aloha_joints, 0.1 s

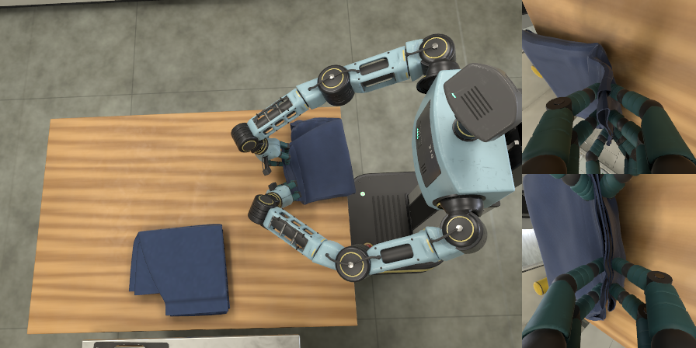R joints 71 1 -86 27 92 -102 23, 489 -98 855, -52 1 -86, 85 8 -52, 1, tips 18 -7 132, 19 10 131, -19 7 132, -19 -10 133. L joints 63 16 -78 56 104 -81 -135, 474 12 856, -40 -47 -79, 87 8 -48, 1, tips 18 5 132, 19 -13 133, -19 -12 133, -19 6 131. Torso joints 733. Base. Camera 508 443 2420, 4 -30 -95, -100 3 -5
[1.093, 0.277, -1.358, 0.978, 1.818, -1.418, -2.363, 0.01, 0.018, 0.005, 0.132, 0.019, -0.013, 0.133, -0.019, -0.012, 0.133, -0.019, 0.006, 0.131, 1.233, 0.015, -1.500, 0.479, 1.613, -1.779, 0.400, 0.01, 0.018, -0.007, 0.132, 0.019, 0.010, 0.131, -0.019, 0.007, 0.132, -0.019, -0.010, 0.133, 0.733, 0.000, 0.000, 0.000]

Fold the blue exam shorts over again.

[1.093, 0.277, -1.359, 0.978, 1.818, -1.418, -2.362, 0.00, 0.019, -0.014, 0.122, 0.019, 0.018, 0.116, -0.019, 0.019, 0.116, -0.019, -0.018, 0.117, 1.232, 0.025, -1.500, 0.496, 1.614, -1.779, 0.407, 0.00, 0.018, 0.013, 0.122, 0.019, -0.016, 0.117, -0.019, -0.019, 0.117, -0.019, 0.020, 0.116, 0.733, 0.000, 0.000, 0.000]
